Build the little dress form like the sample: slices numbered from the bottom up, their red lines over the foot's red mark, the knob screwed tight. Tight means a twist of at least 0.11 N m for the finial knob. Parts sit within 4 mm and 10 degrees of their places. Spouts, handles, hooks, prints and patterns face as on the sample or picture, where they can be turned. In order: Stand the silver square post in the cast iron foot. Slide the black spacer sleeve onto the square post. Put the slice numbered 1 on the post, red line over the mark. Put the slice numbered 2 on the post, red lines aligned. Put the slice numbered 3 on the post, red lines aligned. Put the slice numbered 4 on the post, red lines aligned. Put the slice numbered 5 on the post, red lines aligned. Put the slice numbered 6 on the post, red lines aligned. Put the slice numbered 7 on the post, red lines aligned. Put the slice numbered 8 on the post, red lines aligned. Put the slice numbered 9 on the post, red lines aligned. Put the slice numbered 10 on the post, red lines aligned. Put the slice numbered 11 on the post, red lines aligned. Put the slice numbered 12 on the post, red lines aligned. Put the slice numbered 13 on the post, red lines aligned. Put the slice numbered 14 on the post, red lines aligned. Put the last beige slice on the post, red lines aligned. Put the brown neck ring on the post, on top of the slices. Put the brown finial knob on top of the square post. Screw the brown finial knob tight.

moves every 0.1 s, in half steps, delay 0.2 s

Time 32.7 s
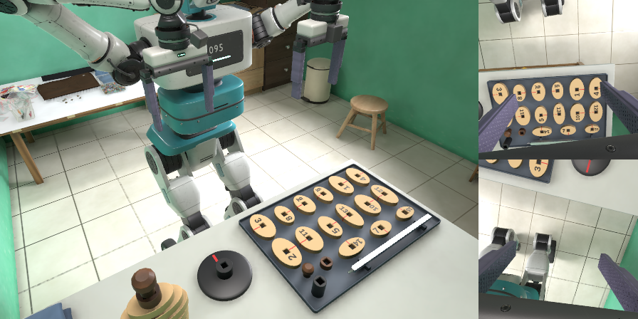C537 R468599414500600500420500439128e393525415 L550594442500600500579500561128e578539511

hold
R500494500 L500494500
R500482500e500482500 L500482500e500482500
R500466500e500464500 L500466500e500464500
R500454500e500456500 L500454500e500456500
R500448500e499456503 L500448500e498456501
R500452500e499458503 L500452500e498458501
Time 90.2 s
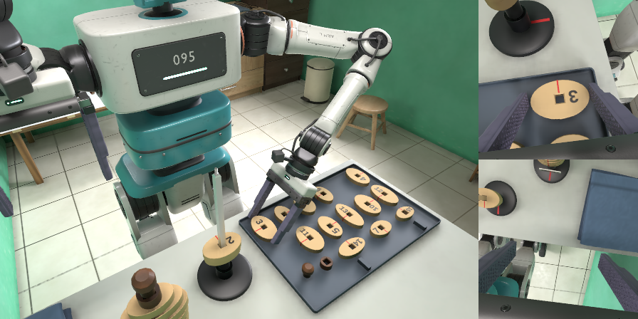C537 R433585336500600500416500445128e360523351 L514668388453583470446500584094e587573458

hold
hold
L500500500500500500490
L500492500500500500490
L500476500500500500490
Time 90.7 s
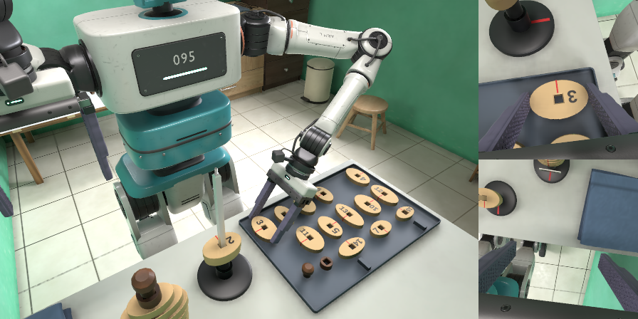C537 R433585336500600500416500445128e360523351 L515668388453583470446500584088e587573458

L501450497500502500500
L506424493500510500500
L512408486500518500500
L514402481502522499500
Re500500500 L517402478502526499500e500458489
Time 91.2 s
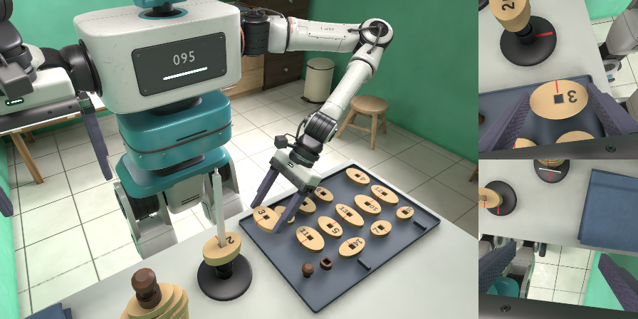C537 R433585336500600500416500445128e360523351 L516655387451583472450500587089e588568461

L516402476500528500500e499458483
L513400475501530502490
L510400476501532502490
L503404477500534500490
L496412480500534500500
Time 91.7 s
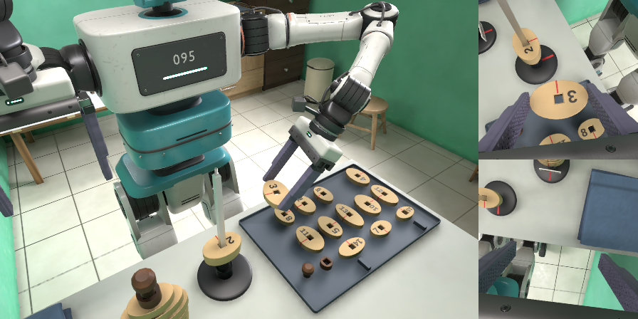C537 R433585336500600500416500445128e360523351 L520627380446583486475500597088e588557458

L488422481500536500500e487470443
L480432483500536500500e482470436
L474442485500536500500e477472436
L468452485501536502500e475480435
L464458487501536502500e470480434
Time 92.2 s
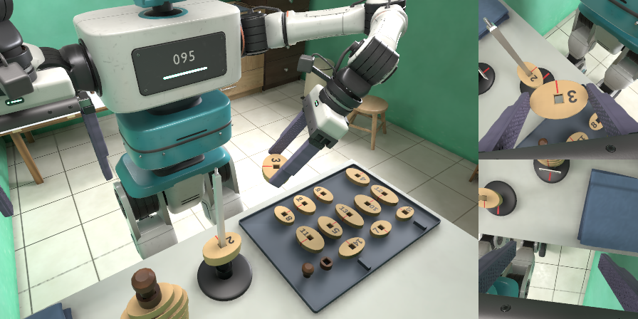C537 R433585336500600500416500445128e360523351 L517605375445583505509500600088e584549443

L462460488500536500500
L462460488498536501500
L463462490500536500500
L464462487500534500500
L464462487500534500500
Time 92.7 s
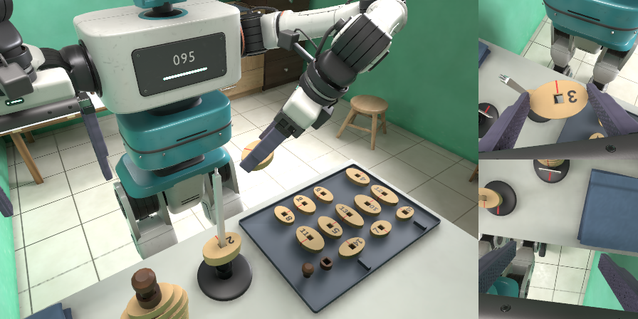C537 R433585336500600500416500445128e360523351 L507593372449583524543500590088e576543424

L463468483500536500500
L461476475500536500500
L461486464498536501500
L461500454498534501500
L466506456499528498500
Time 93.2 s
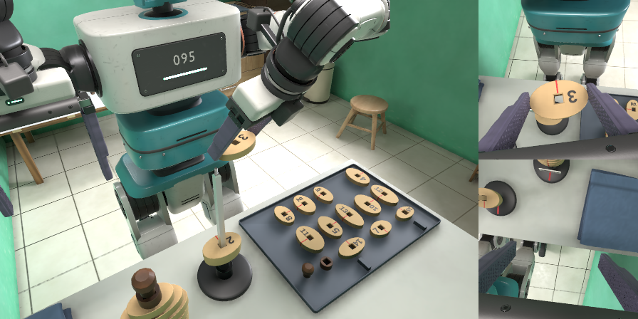C537 R433585336500600500416500445128e360523351 L497584366461583540572500570088e560540406

L475506467499520498500
L486506482498510501500
hold
L501500497
hold
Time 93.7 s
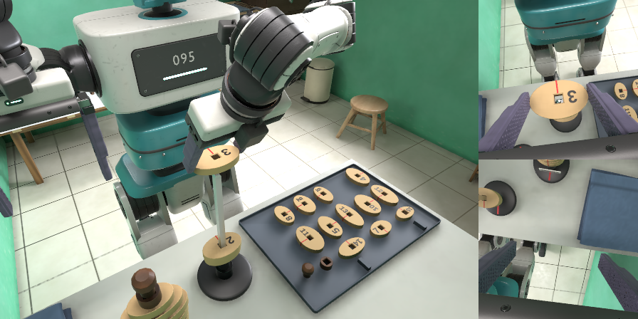C537 R433585336500600500416500445128e360523351 L490585357470583547584500554088e541541393

L500500500
L500506500500502500500
L498516501500504500500
L496526502e498502496
L498532501500502500500e504506498
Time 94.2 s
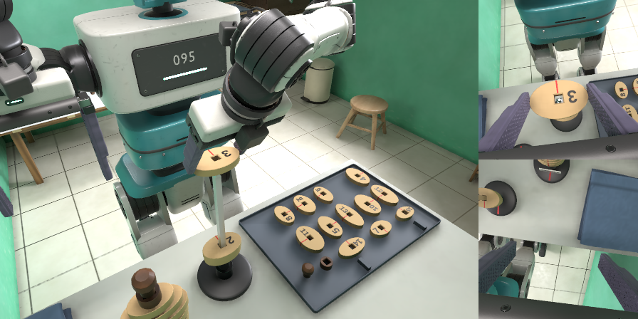C537 R433585336500600500416500445128e360523351 L490586357470583547584500554088e541542393

L500540500
L500552500
L500568500
L500584500
L500594500
